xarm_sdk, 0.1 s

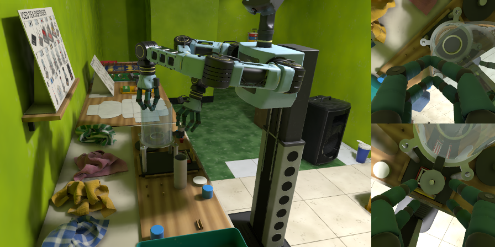R 371 -35 968, 34 16 -93, 42 -91 0, 45, tips 18 -30 131, 19 31 131, -19 30 131, -19 -30 131. L 540 32 1098, 1 0 -100, -66 -75 -1, 0, tips 18 1 130, 19 -8 132, -19 -5 130, -19 5 130. Base. Camera 640 1082 1484, -21 -89 -40, -97 23 2
right.set_servo_cartesian([371.1, -35.4, 967.7, -180.0, -22.0, 24.8])
right.set_gripper_position(344)
right.move_thumb(18.4, -30.2, 131.0)
right.move_index(18.6, 31.2, 130.6)
right.move_middle(-18.6, 30.0, 131.3)
right.move_ring(-18.6, -29.8, 130.6)
left.set_servo_cartesian([540.5, 32.0, 1097.9, -179.5, -0.1, -41.1])
left.set_gripper_position(0)
left.move_thumb(18.0, 1.3, 130.2)
left.move_index(18.6, -7.7, 131.6)
left.move_middle(-18.6, -5.3, 130.2)
left.move_ring(-18.6, 4.6, 130.3)
base.move(0.0, 0.0, 0.0)

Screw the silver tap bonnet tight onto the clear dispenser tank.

right.set_servo_cartesian([373.5, -35.6, 965.8, -180.0, -22.0, 28.3])
right.set_gripper_position(345)
right.move_thumb(18.4, -30.9, 131.0)
right.move_index(18.6, 30.7, 130.4)
right.move_middle(-18.6, 30.4, 131.3)
right.move_ring(-18.6, -29.3, 130.9)
left.set_servo_cartesian([540.8, 32.5, 1093.2, -179.6, 0.3, -41.0])
left.move_thumb(18.2, -2.7, 128.6)
left.move_index(18.6, 3.2, 126.9)
left.move_middle(-18.6, 1.9, 126.6)
left.move_ring(-18.6, -1.8, 127.2)
base.move(-0.1, -0.2, 0.0)
